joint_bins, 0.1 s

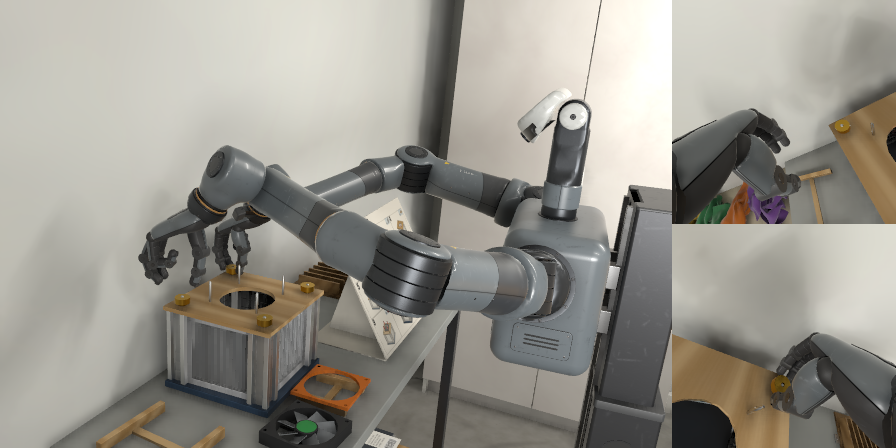R joints 101 27 -89 75 70 -80 92, 692 39 198, -1 0 -100, 94 -34 -1, 25, tips 16 26 124, 25 68 125, 6 67 125, -14 42 57. L joints 87 87 -74 106 79 -68 50, 640 321 283, 0 -1 -100, -99 -13 0, 44, tips 17 -17 123, 26 -77 124, 6 -77 125, -13 -40 67. Torso joints 628. Base. Camera 62 1182 697, 31 -90 -29, -94 -35 6

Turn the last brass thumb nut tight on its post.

122 138 133 136 130 147 91 85 128 125 128 128 131 128 128 131 128 128 128 128 128 128 128 128 128 128 128 117 128 128 128 128 128 128 128 128 128 128 128 128 128 128 128 128
